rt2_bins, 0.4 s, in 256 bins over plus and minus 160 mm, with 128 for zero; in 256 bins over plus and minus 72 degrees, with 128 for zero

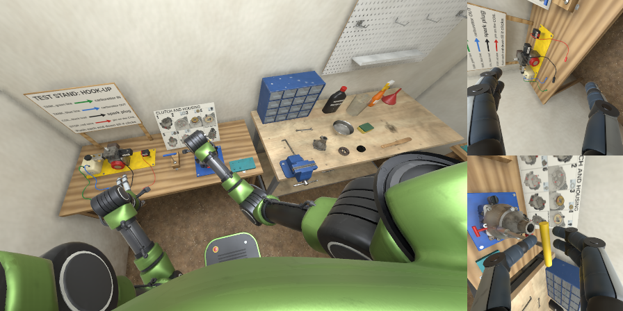R 638 59 1139, 80 2 -60, 60 3 80, 24, tips 0 -22 145, 12 20 146, -12 20 146. L 426 386 1147, 69 33 -65, -58 -28 -76, 126, tips 0 75 145, 12 -74 147, -12 -74 147. Base. Head -12 58. Camera 101 -13 1834, 52 -11 -85, -21 -98 0

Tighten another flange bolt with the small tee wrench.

0 128 127 129 129 127 131 204 128 128 129 128 128 128 128 128 128 128 128 128 128 128 128 0 128 128 128 128 128 128 128 128 128 128 128 128 128 128
